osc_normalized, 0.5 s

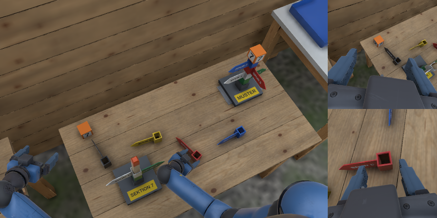R 466 -238 94, 23 -71 -67, -95 -31 0, 62. L 622 301 418, 59 -49 -64, -64 -77 0, 94. Base. Camera 129 127 1504, 39 -23 -89, -45 -89 4

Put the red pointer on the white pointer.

[0.024, -0.109, -0.328, 0.009, 0.009, -0.026, 0.53, 0.000, 0.000, 0.000, 0.000, 0.000, 0.000, -1.00, 0.000, 0.000, 0.000]
